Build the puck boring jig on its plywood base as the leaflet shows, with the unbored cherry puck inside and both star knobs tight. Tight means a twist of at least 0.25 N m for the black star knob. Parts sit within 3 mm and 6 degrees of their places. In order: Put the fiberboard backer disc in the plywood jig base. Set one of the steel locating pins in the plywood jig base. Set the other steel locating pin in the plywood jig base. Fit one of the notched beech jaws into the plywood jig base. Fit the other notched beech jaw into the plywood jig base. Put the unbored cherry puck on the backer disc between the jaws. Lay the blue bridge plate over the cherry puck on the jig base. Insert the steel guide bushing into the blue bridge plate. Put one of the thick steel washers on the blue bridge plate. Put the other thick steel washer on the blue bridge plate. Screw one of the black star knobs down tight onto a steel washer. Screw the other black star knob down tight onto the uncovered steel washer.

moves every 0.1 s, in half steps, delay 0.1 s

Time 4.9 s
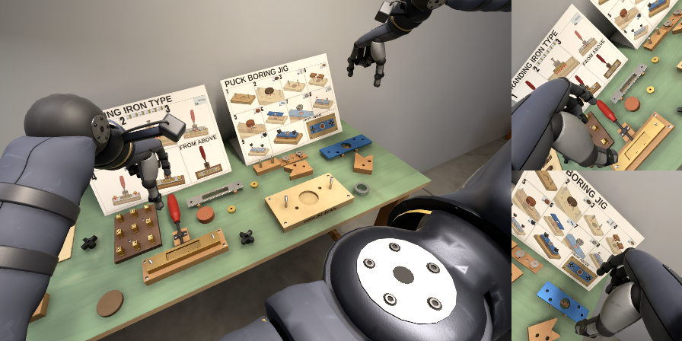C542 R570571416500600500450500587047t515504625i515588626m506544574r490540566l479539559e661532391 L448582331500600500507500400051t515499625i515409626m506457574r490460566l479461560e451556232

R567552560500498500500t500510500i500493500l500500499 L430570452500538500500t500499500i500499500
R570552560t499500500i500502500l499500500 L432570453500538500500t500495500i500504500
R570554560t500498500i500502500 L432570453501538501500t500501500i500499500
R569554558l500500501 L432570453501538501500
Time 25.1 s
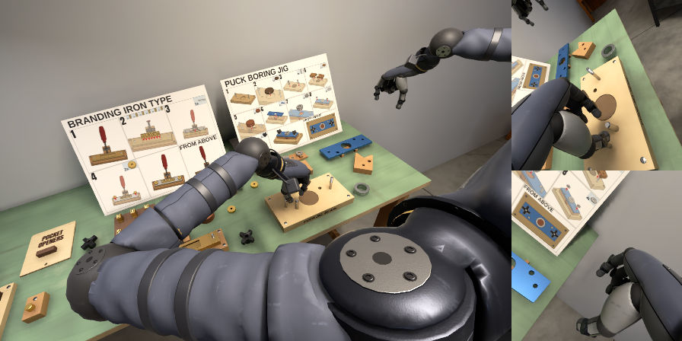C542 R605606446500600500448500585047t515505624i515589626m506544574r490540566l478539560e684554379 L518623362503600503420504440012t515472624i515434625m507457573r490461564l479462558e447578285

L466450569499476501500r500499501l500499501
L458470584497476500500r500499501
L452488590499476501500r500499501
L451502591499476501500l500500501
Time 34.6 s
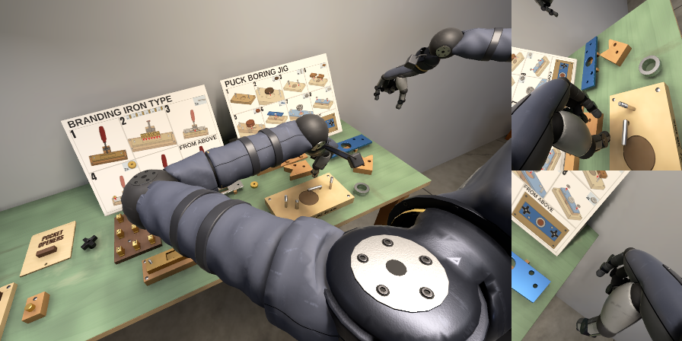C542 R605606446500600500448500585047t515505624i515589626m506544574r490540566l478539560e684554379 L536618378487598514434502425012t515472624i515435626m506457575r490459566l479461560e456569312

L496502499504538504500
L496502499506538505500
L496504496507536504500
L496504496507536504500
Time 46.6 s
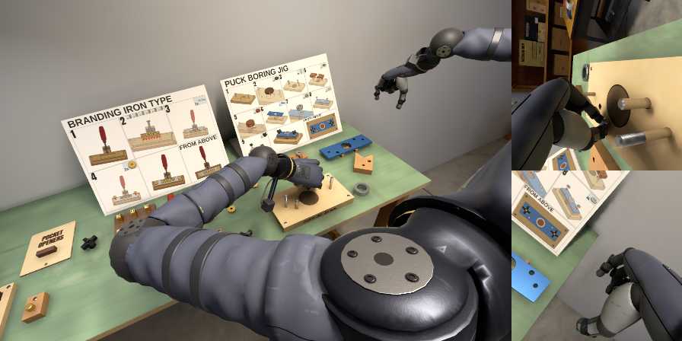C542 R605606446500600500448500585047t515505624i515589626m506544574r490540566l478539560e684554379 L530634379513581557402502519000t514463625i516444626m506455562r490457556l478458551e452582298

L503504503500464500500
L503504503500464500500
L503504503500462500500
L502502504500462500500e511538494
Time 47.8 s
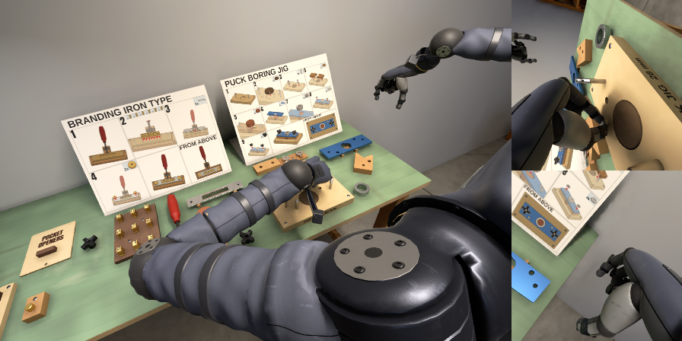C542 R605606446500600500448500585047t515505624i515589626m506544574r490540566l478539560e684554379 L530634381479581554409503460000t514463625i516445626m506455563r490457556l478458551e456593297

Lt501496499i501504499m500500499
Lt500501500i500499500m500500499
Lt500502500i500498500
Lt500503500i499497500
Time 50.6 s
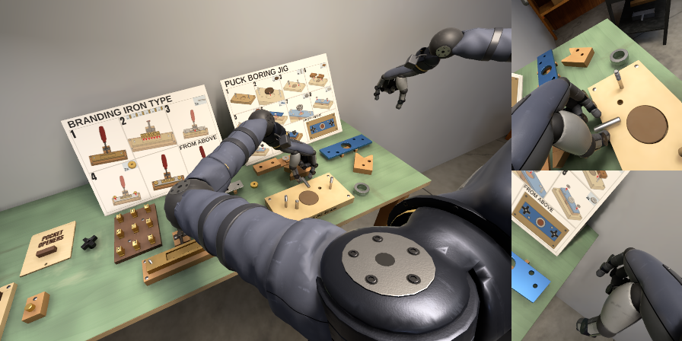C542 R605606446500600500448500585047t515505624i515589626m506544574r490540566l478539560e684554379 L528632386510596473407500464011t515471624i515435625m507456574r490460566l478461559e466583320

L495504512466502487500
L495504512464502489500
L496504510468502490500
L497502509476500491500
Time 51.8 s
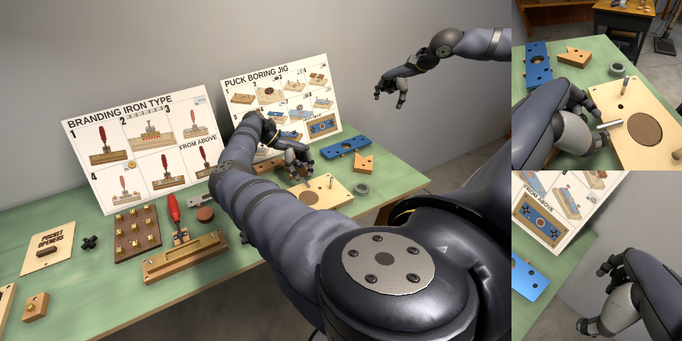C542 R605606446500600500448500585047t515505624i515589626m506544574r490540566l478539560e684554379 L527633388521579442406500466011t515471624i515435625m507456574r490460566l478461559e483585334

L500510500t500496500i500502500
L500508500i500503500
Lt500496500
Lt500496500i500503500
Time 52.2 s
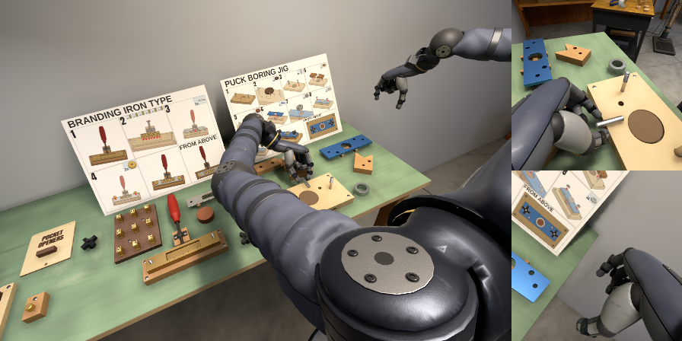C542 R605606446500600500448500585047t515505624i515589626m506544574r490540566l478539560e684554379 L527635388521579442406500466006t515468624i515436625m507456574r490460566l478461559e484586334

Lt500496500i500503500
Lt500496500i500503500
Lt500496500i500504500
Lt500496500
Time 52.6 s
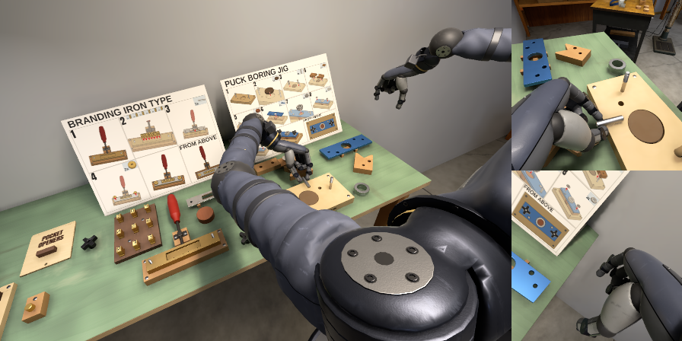C542 R605606446500600500448500585047t515505624i515589626m506544574r490540566l478539560e684554379 L527635388521579442406500466001t515464624i516440625m507456574r490460566l478461559e484586334

Lt500499500
Lt501494498i501505498m500500499r500500499
Lt501488496i502511496m500500497r500500497l501500497
Lt502483493i503515494
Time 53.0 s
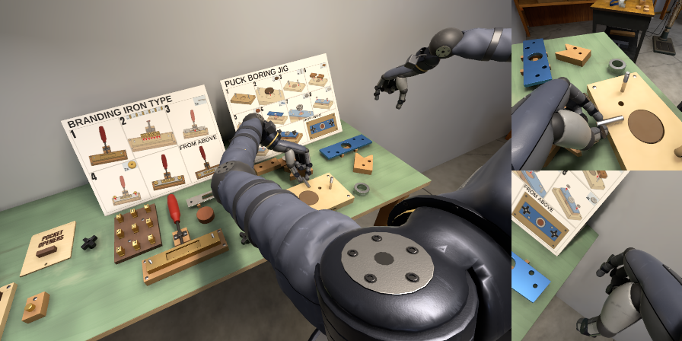C542 R605606446500600500448500585047t515505624i515589626m506544574r490540566l478539560e684554379 L527635388521579442406500466000t515462624i516441625m507456574r490460566l478461559e484586334

Lm500500497r500500497
Li502516494m500500497r500500497l501499497
L501492499501502501500i502516494m500500497
L501484499506504503500t501490497i502511496m500500497r500500497e487484499
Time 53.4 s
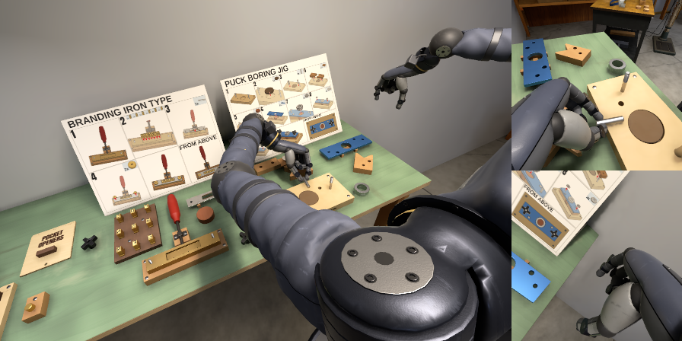C542 R605606446500600500448500585047t515505624i515589626m506544574r490540566l478539560e684554379 L527635388520579442406500467000t515461624i516442625m507456570r490460562l479460555e484586334

L501482499513510504500t500495498i501507498m500500497r500499497l500500498
L501486496517516505500m500500497l500500498
L505488494523522505500m500500497r500499498
L507488493526524505500t501493498i501506498m500500497r500499498l500499499
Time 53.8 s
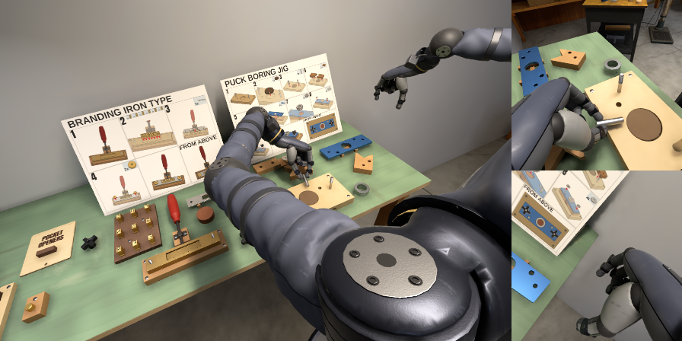C542 R605606446500600500448500585047t515505624i515589626m506544574r490540566l478539560e684554379 L527632388513585449403500475000t515462624i516442625m507456566r490459558l479460553e482583334

L507488490526524505500
L507488490527522503500
L507490490528522502500
L507490490528524499500
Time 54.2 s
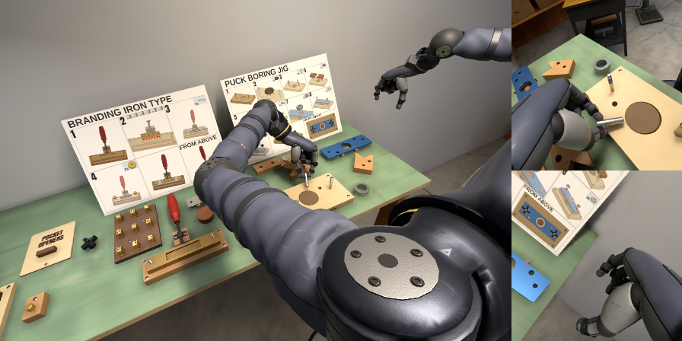C542 R605606446500600500448500585047t515505624i515589626m506544574r490540566l478539560e684554379 L528630387502594466400500493000t515462624i516441625m507456564r490458557l479459552e477581332

L507490490527524498500
L507490490527524498500
L507492490527524498500
L508492488527524495500e481496485
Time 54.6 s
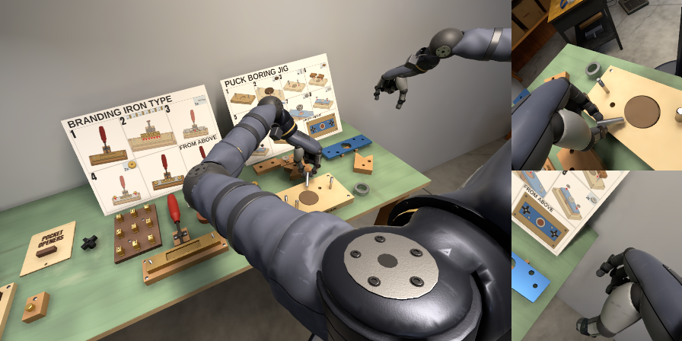C542 R605606446500600500448500585047t515505624i515589626m506544574r490540566l478539560e684554379 L530628386499599486401500511000t515462624i516441625m507456564r490458557l479459552e473581328

L507494487525522493500
L505494488527522492500
L504494490527524492500
L505494488525524491500
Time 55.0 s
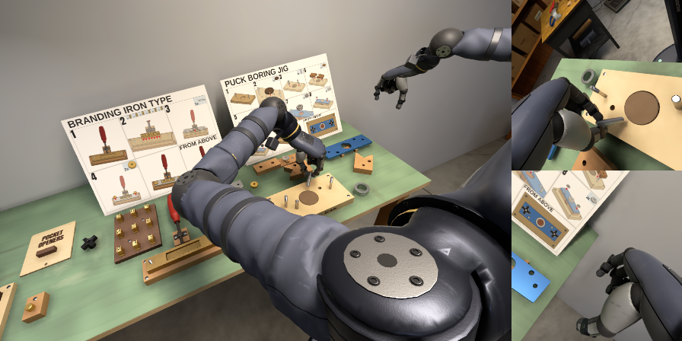C542 R605606446500600500448500585047t515505624i515589626m506544574r490540566l478539560e684554379 L531627384503600506404501528000t515462624i516441625m507456564r490458557l479459552e469581324

L505494488524524489500
L505494488525524488500
L504496490525522488500
L504496490524522486500
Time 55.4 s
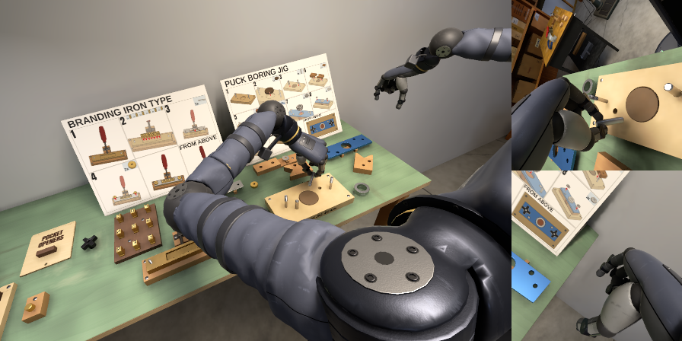C542 R605606446500600500448500585047t515505624i515589626m506544574r490540566l478539560e684554379 L533625382514596524411502545000t515462624i516441625m507456564r490458557l479459552e466584319

L504496490522524485500
L504496490521524484500
L503498491522524482500
L504498490522524482500
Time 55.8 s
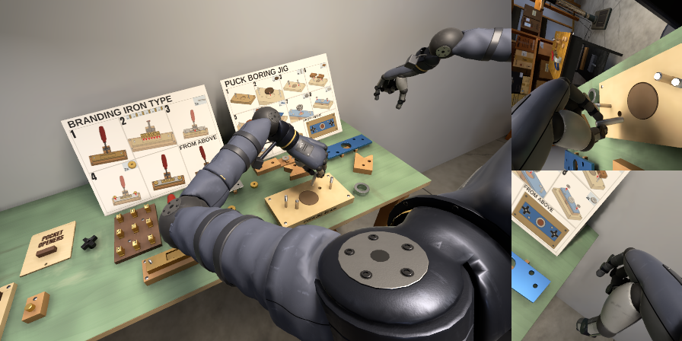C542 R605606446500600500448500585047t515505624i515589626m506544574r490540566l478539560e684554379 L534624381530589536420502560000t515462624i516441625m507456564r490458557l479459552e464588315

L504498490521524481500
L503498491519522479500e498516485
L504500493516522480500
L504502493516524480500
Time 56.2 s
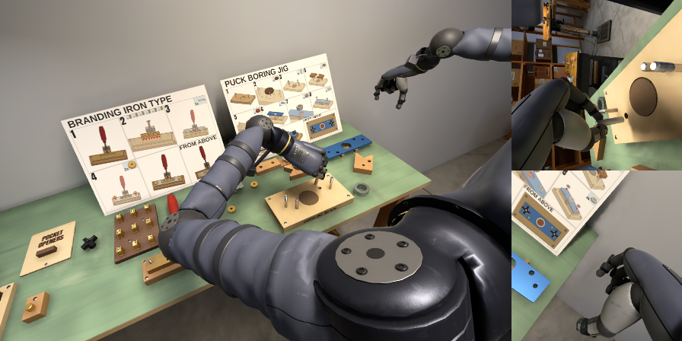C542 R605606446500600500448500585047t515505624i515589626m506544574r490540566l478539560e684554379 L535623379549577542432503574000t515462624i516441625m507456564r490458557l479459552e463592310

L503506494516522480500
L503510494512518481500
L501510499508514486500
L500510500504508493500
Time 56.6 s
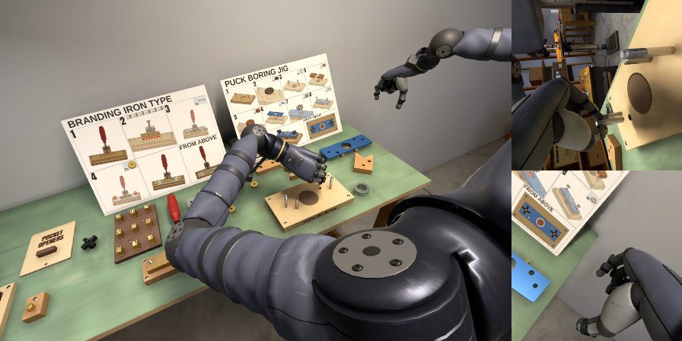C542 R605606446500600500448500585047t515505624i515589626m506544574r490540566l478539560e684554379 L537624378565564540445504583000t515462624i516441625m507456564r490458557l479459552e465597309

L500506500503504497500
hold
Lt502494499i501507498m500499500r499499499
hold
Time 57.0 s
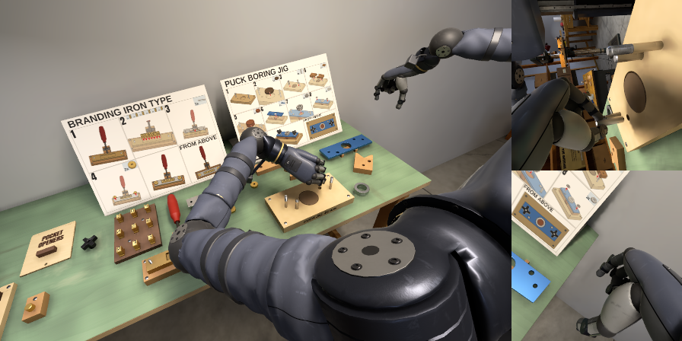C542 R605606446500600500448500585047t515505624i515589626m506544574r490540566l478539560e684554379 L537625378568562540448503585000t515462624i516441625m507456564r490458557l479459552e466599309

hold
L499504501496502499500
L497508503493504496500
L497508503494502497500
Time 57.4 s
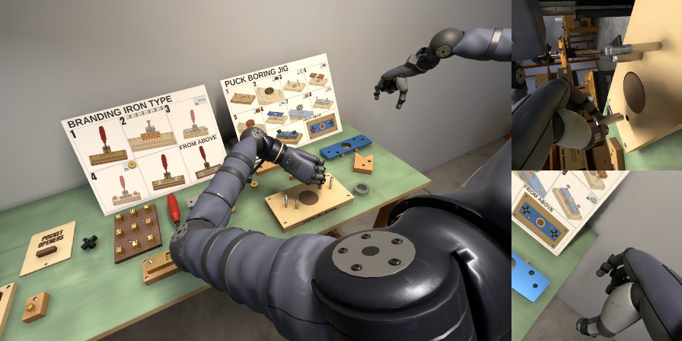C542 R605606446500600500448500585047t515505624i515589626m506544574r490540566l478539560e684554379 L537626378569562538448505585000t516462625i516441625m507455564r490458557l478459552e466599310

L499508499
L500508497
L500510500
L500512500
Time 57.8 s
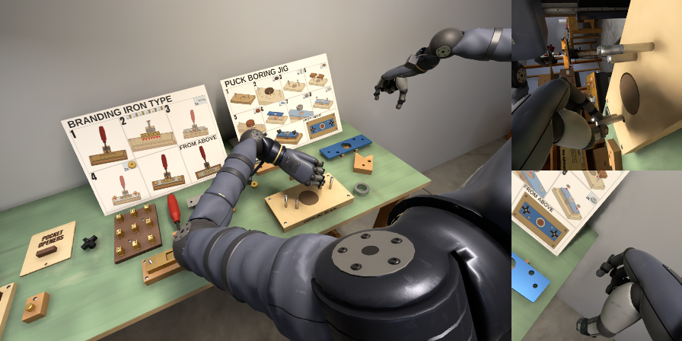C542 R605606446500600500448500585047t515505624i515589626m506544574r490540566l478539560e684554379 L537628378570562536449507586000t516462624i516441625m507455564r490458557l478459552e467599310

L500514500t501492497i501509497l500499499
L499512501t500493497i501506498m500500499
L500512500t500492497i501506498
L501512499t499500501i500499502m499501511r500502510l501503508
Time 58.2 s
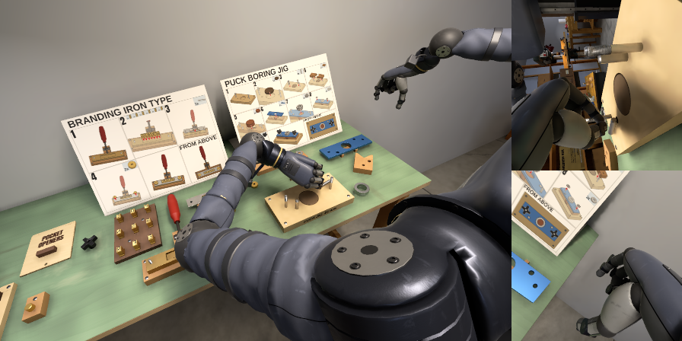C542 R605606446500600500448500585047t515505624i515589626m506544574r490540566l478539560e684554379 L536630378569562536449507586000t517457623i517446624m507455563r490458556l478458551e468600310

Lt499500502
Lt499499501i500501501
L500500500t499502500m500500502r500500502
L501498501497500506500t500511500i499493500m500500501
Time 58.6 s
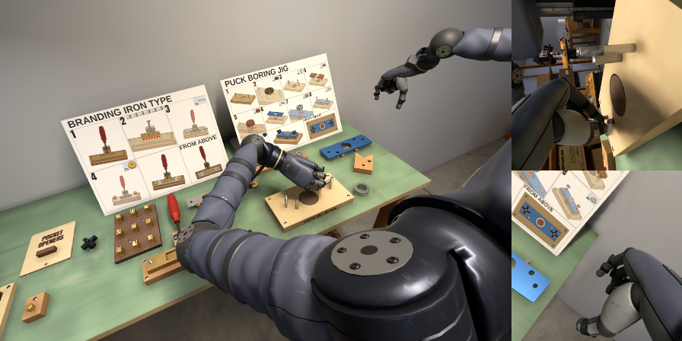C542 R605606446500600500448500585047t515505624i515589626m506544574r490540566l478539560e684554379 L537632378569562536449507586000t516458625i516445626m506456574r490460566l479461559e468601310

L504498501494500516500
L509496503490498523500t500509500
L509496503490498526500
L509500503488498527500
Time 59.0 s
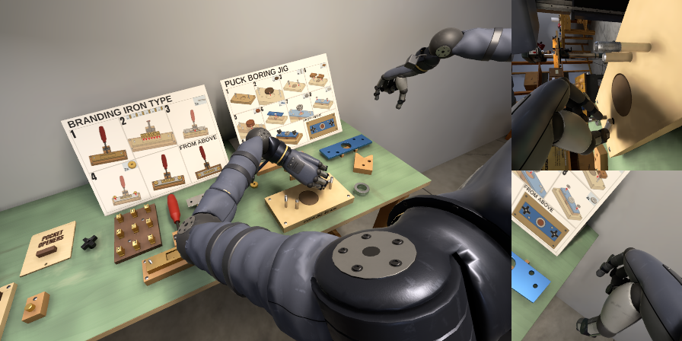C542 R605606446500600500448500585047t515505624i515589626m506544574r490540566l478539560e684554379 L538632378561572533447506585006t515469625i516439626m506456575r490460566l479461559e469598313

L507502504487498526500
L506506503491500519500
L503510500
L501510499
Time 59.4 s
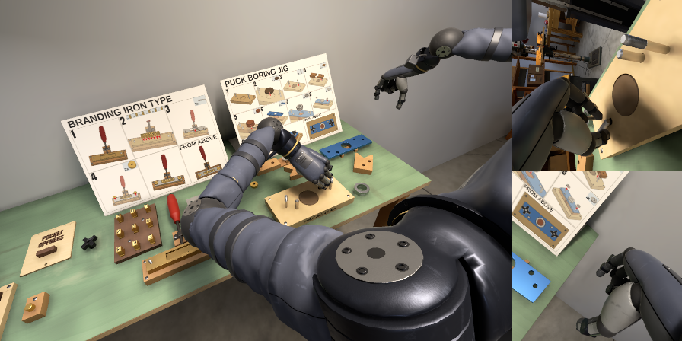C542 R605606446500600500448500585047t515505624i515589626m506544574r490540566l478539560e684554379 L539633379548583528446503584007t515469624i516438626m506456575r490460566l479461559e470594318

L499510499
hold
L500504500
Lt501498500i500503500
L500504500t501495500i501506500
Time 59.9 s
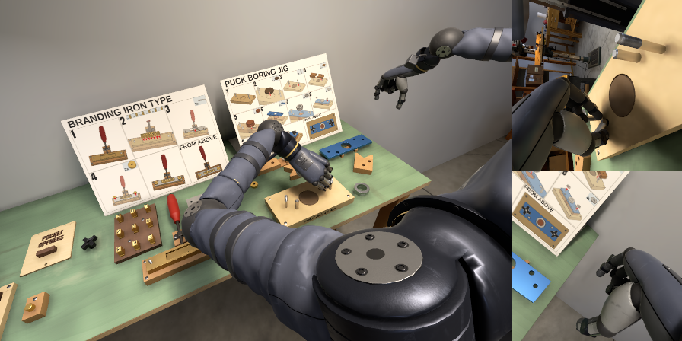C542 R605606446500600500448500585047t515505624i515589626m506544574r490540566l478539560e684554379 L538634379548583528446503584007t514469624i516438626m506456575r490460566l479461559e471595318

Li501506500
Lt501495500i501508499
Lt501495500i501509499
Lt500495500
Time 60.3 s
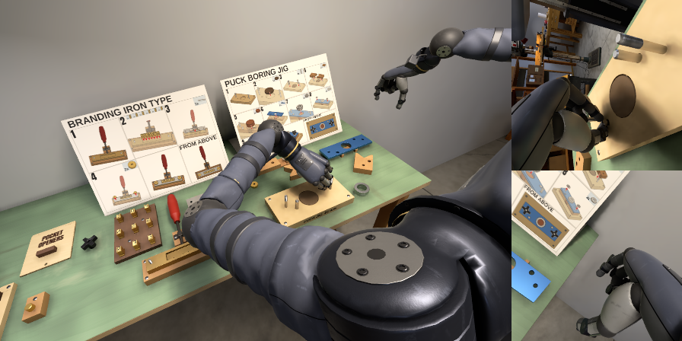C542 R605606446500600500448500585047t515505624i515589626m506544574r490540566l478539560e684554379 L539634378548583528446503584000t515465624i516442626m506456575r490460566l479461559e471595318

Lt501498499i501505498
Lt501494498i501508497m500500498r500500499l500500499
Lt502491497i502511496m500500497r500500497l501500497
Lt502489497i501508497m500500497
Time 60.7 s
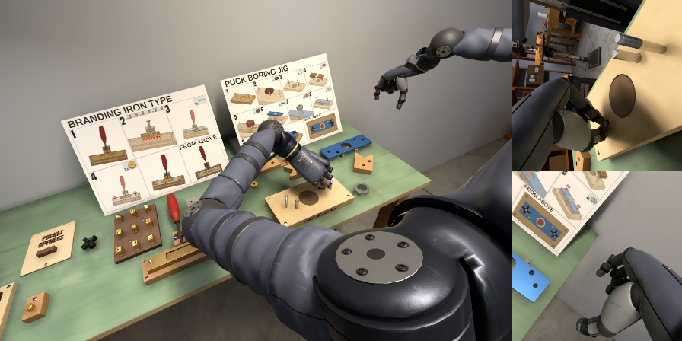C542 R605606446500600500448500585047t515505624i515589626m506544574r490540566l478539560e684554379 L539634378548583528446503584000t514465625i516447626m506456574r490460565l479461559e471595318

Lt502490497i501506497m500500497r500500497
Lt503490497i501506497m500500497r500500497l501500497
hold
Li501506497m500500497r500500497
Li501506497m500500497r500499497l500500498
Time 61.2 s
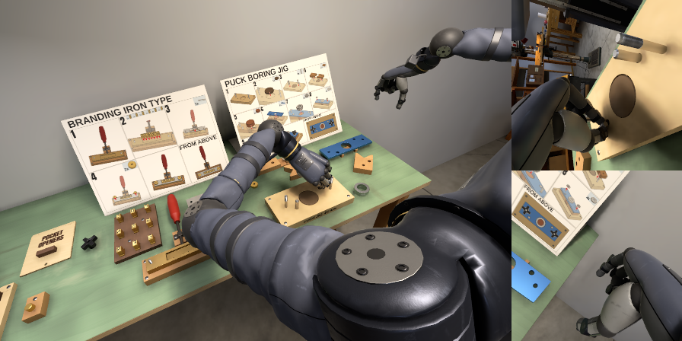C542 R605606446500600500448500585047t515505624i515589626m506544574r490540566l478539560e684554379 L539634378548583528446503584000t514465625i516447626m506456569r490460561l479461554e471595318

hold
Lm500500497r500499498l500499498
hold
Li501506498m500500497r500499498l500499499
hold
L496504502500494500500
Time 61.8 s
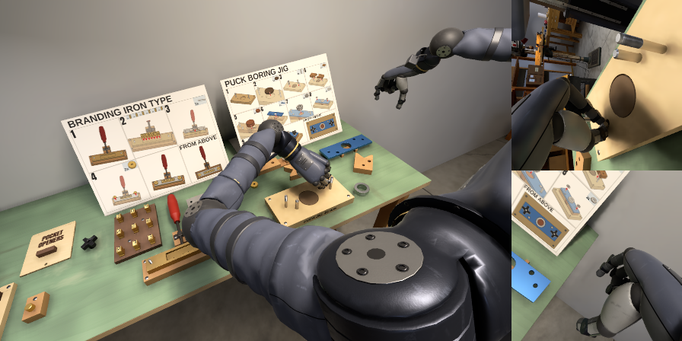C542 R605606446500600500448500585047t515505624i515589626m506544574r490540566l478539560e684554379 L539634379548583528446503584000t514465625i516447626m506456564r490459557l479460552e471595318

L496502502500486500500m500499499r500499499l500499499
L492500500500478500500e481500477
L489500500500470500500
L489502500500466500500
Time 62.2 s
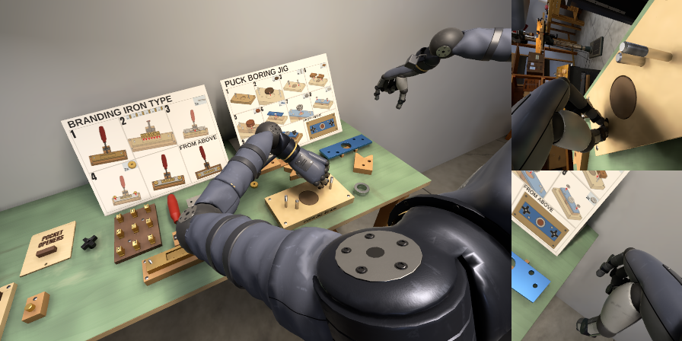C542 R605606446500600500448500585047t515505624i515589626m506544574r490540566l478539560e684554379 L537634379545583533437503577000t515466625i516448626m506455563r490458556l478459551e469595316

L490502499500464500500
L490502499500464500500
L493502499500464500500
L493502499500464500500
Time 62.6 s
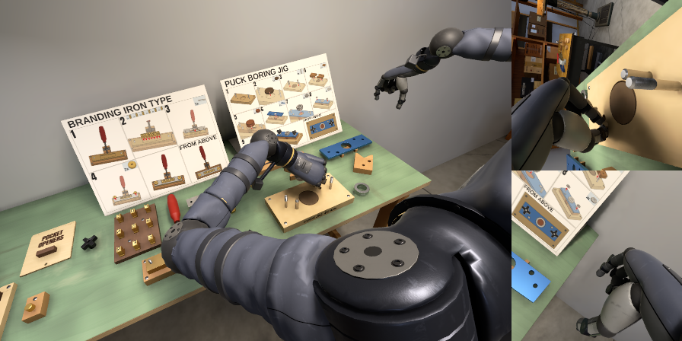C542 R605606446500600500448500585047t515505624i515589626m506544574r490540566l478539560e684553379 L535634379534583544418503558000t514466625i516448626m506455563r490458556l478459551e464596308

L492502500500464500500t504489497i501504498r499499500l500499500e479498467
L492502500500464500500
L492502500500464500500
L494502500501466499500
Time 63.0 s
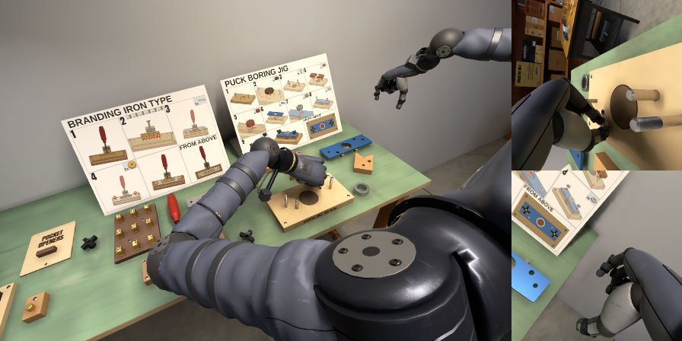C542 R605606446500600500448500585047t515505624i515589626m506544574r490540566l478539560e684554379 L533634380521583551406503534000t515466625i517448626m506455563r490457556l478458551e460596301

L496502499501466501500
L496502499500464500500
L496502499500464500500
L496502499500464500500
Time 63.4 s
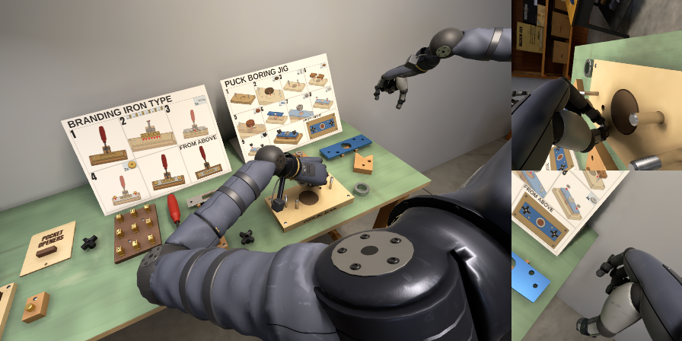C542 R605606446500600500448500585047t515505624i515589626m506544574r490540566l478539560e684554379 L532634380507583555400503508000t515466625i517448626m506455563r489457556l478458551e457597296

L497502500500464500500
L497502500500466500500
L499502501500466500500
L500502500501464501500
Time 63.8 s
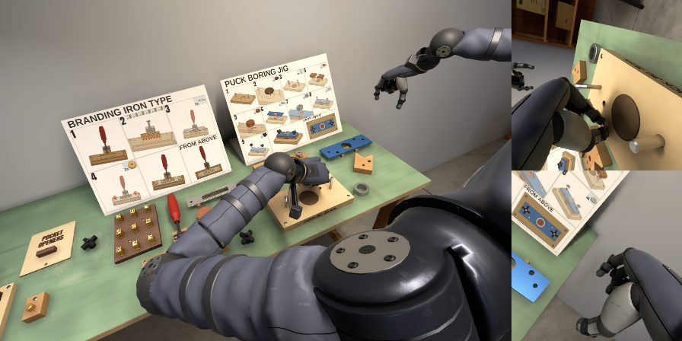C542 R605606446500600500448500585047t515505624i515589626m506544574r490540566l478539560e684554379 L531634380493583555402503482000t515466625i517448626m506455563r489457556l478458551e458599293

L500502500501464501500
L500502500500470500500
L500502503500476500500
L500502503500486500500
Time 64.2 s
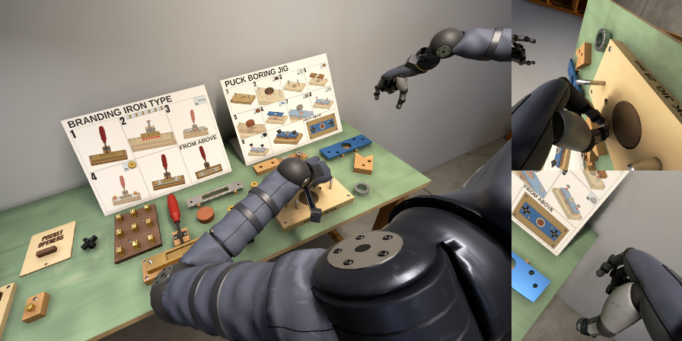C542 R605606446500600500448500585047t515505624i515589626m506544574r490540566l478539560e684554379 L530634380480583552409503460000t515466625i517448626m506455563r489457556l478458551e461605292

L500502500
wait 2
Lt502492498i500503499
Lt500498500i500501500
Lt500501500i500499500
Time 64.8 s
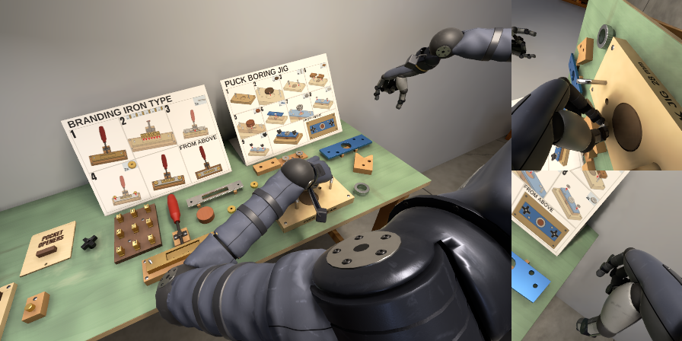C542 R605606446500600500448500585047t515505624i515589626m506544574r490540566l478539560e684554379 L530634380478583551410503456000t515466625i517448626m506455563r489457556l478458551e463607292

Lt500502500i500497501
Lt501503500i500496501
Lt501505499i499492500m500500501r500500501l500500501
Lt501510499i498482500m500501505r500502503l500502504
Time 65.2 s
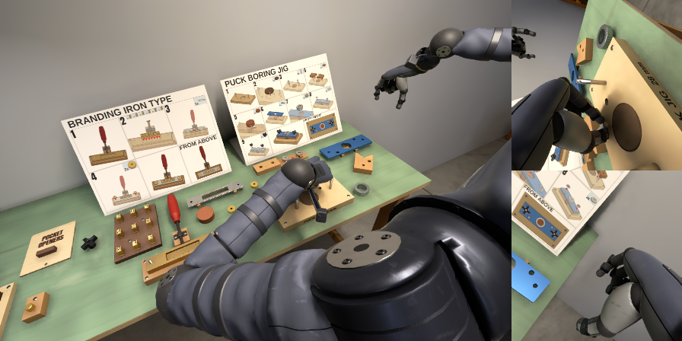C542 R605606446500600500448500585047t515505624i515589626m506544574r490540566l478539560e684554379 L530634380478583551410503456003t514468625i517445627m506455563r489457556l478458551e463607292

Lt501510499i498484497r500501503l500501503
Lt500507500i498487497m500501507r500502506l501501504
Lt501503500i500500499m500500504r500500504
Li500504501m500499504l501502504
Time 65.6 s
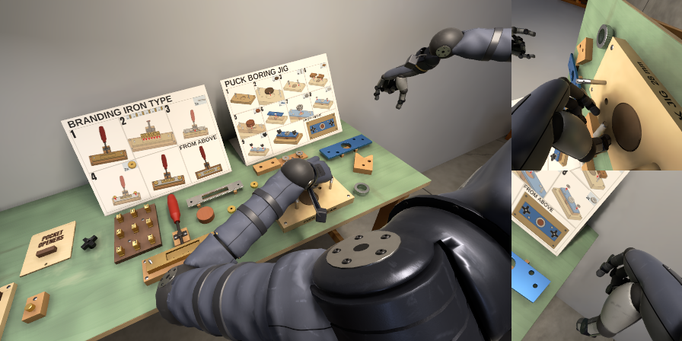C542 R605606446500600500448500585047t515505624i515589626m506544574r490540566l478539560e684554379 L530634380478583551410503456019t514477624i515429624m506456569r490459561l478459555e463607292

Li500506501m500500502r500500502
Lt501500501m500500502r500500502l501501503
Lm500500502r500500502
Lt501499500m500500502r500500502
Lt501499500i500501500m500500502l500500501
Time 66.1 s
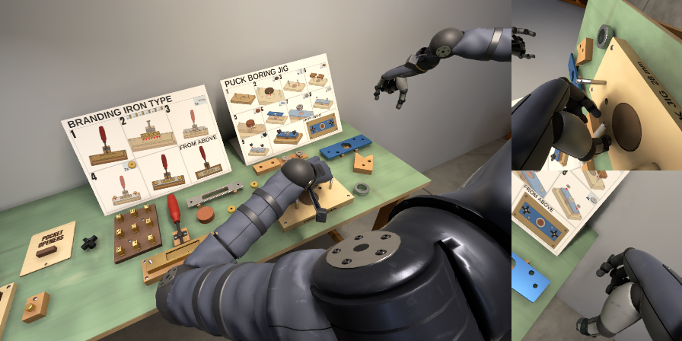C542 R605606446500600500448500585047t515505624i515589626m506544574r490540566l478539560e684554379 L530634380478583551410503456017t515477625i515434625m506456573r490459565l479461559e463607292

Lt501498500r500501501
hold
Lt502498500
Lt502498500
Lt502498500
Lt502497500
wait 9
Lt502498499
hold
hold
hold
Lt502500500
hold
hold
hold
Lt501501501
hold
hold
hold
hold
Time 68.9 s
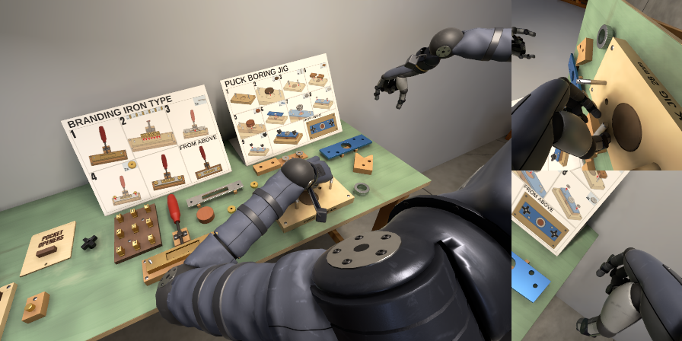C542 R605606446500600500448500585047t515505624i515589626m506544574r490540566l478539560e684554379 L530634380478583551410503456014t515474624i515435625m506457574r490460566l479461560e463607292

Lt501502500
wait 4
Lt501502501
L497500500t501503501
hold
L497498500497500500500
L494496503490500496500
L495494506483500492500t501501500
L493494510473500488500t500498499
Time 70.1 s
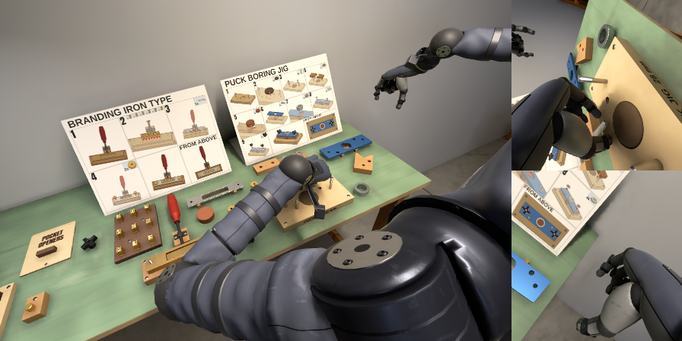C542 R605606446500600500448500585047t515505624i515589626m506544574r490540566l478539560e684554379 L529634380479586547410502456016t516477625i515435625m506457574r490460566l479461560e462606293

L493492513468502487500t499495499
L493492513467502486500
L495494512467502486500t499496500
L493496513467502486500
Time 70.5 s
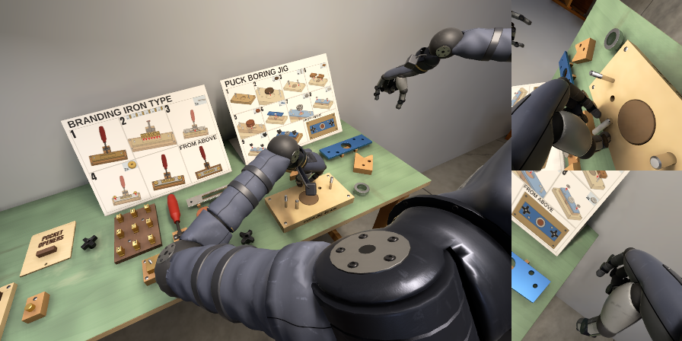C542 R605606446500600500448500585047t515505624i515589626m506544574r490540566l478539560e684554379 L529633382488596526410501457012t515473624i515435625m506457574r490460566l479461560e462601300

L495498514465502484500e509480538
L495498514465502484500
L495498514467502486500
L493500513467500486500
